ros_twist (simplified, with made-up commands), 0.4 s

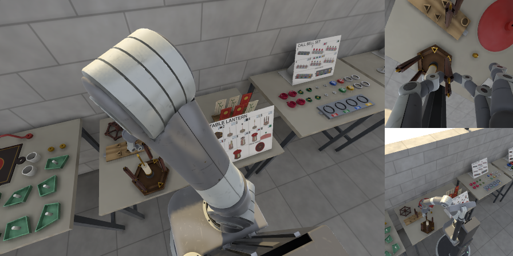R 452 232 1008, 4 -5 -100, 53 -84 6, 16, tips 0 -21 175, 30 99 175, 0 18 177, -30 94 176. Base. Camera 8 132 1680, 55 -19 -81, -33 -95 0

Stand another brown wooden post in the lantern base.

twist: {linear: {x: -0.005, y: -0.028, z: -0.058}, angular: {x: 0.00, y: 0.00, z: -0.09}}
gripper: {position: 0.001}
thumb: {thumb_x: 0.000, thumb_y: 0.000, thumb_z: 0.000}
index: {index_x: 0.000, index_y: 0.000, index_z: 0.000}
middle: {middle_x: 0.000, middle_y: 0.000, middle_z: 0.000}
ring: {ring_x: 0.000, ring_y: 0.000, ring_z: 0.000}
cmd_vel: {linear: {x: 0.000, y: 0.000}, angular: {z: 0.000}}
